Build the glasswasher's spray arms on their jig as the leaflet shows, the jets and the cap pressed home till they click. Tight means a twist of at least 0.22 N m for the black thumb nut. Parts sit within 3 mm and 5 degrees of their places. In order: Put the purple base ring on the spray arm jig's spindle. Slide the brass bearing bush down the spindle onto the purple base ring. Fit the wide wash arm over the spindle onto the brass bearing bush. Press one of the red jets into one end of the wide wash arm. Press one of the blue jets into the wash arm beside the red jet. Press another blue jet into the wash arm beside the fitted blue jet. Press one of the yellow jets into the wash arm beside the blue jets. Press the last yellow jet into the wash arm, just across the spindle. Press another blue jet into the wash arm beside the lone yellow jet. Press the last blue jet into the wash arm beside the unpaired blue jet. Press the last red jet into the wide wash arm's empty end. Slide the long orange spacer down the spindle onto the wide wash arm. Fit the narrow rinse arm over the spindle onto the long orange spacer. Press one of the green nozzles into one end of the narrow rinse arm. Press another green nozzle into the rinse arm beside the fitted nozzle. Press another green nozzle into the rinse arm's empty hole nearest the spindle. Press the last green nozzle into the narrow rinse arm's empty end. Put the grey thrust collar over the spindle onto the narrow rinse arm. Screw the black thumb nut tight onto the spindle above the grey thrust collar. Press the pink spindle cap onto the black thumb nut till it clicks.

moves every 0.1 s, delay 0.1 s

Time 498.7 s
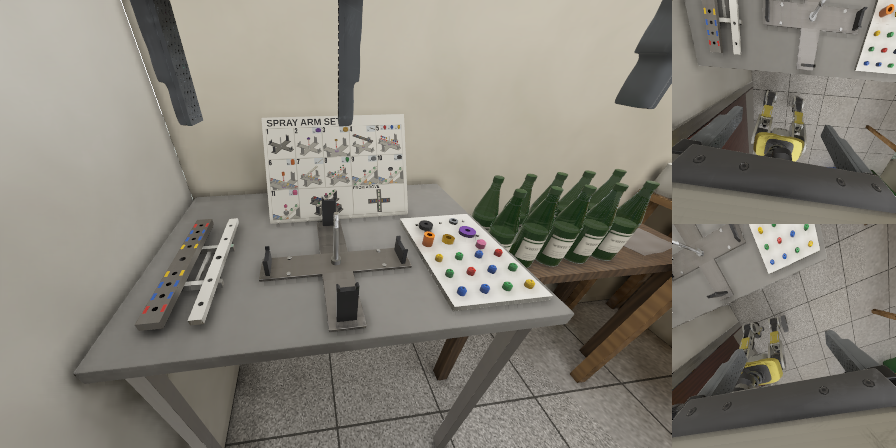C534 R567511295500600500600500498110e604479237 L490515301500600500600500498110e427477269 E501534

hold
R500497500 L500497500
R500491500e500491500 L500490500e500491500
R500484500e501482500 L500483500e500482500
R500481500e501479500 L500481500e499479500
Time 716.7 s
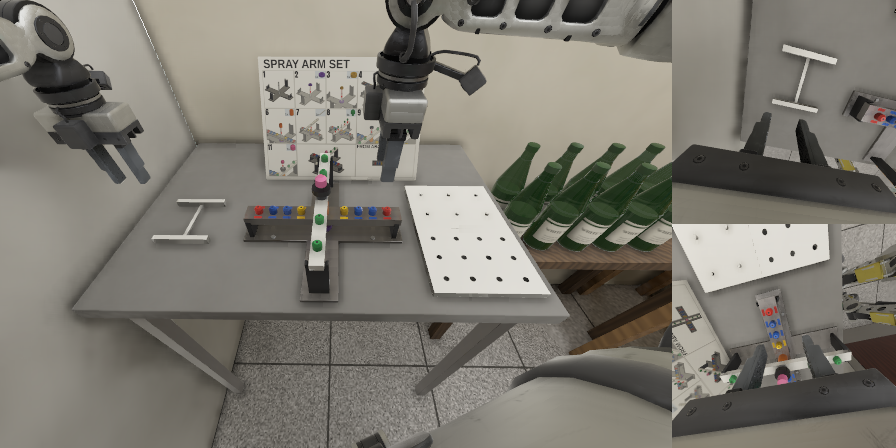C546 R523564338498600501499501400050e592512311 L409574343500600500600500499036e407521271 E480546

hold
hold
hold
hold
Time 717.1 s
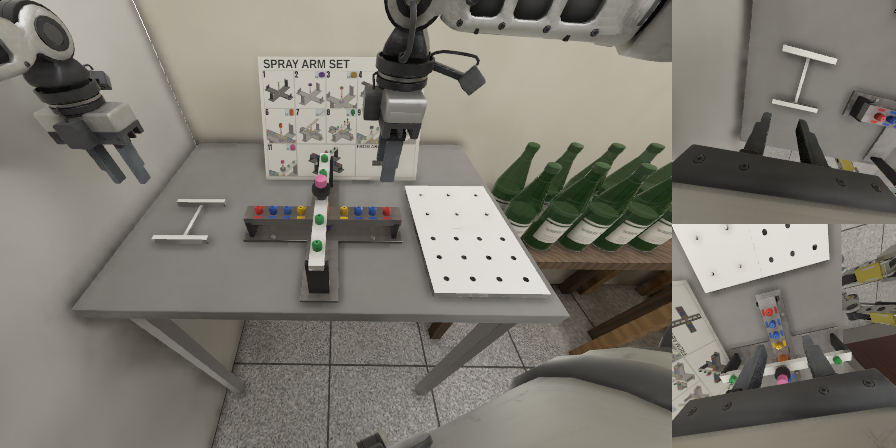C546 R523564338498600501499501400050e591512311 L409574343500600500600500499036e407521271 E480546

hold
hold
hold
hold
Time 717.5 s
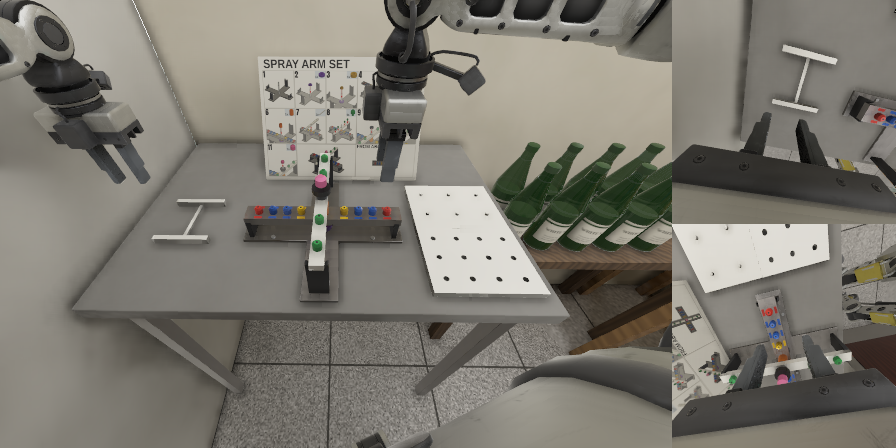C546 R523564338498600501499501400050e591512311 L409574343500600500600500499036e407521271 E480546

done
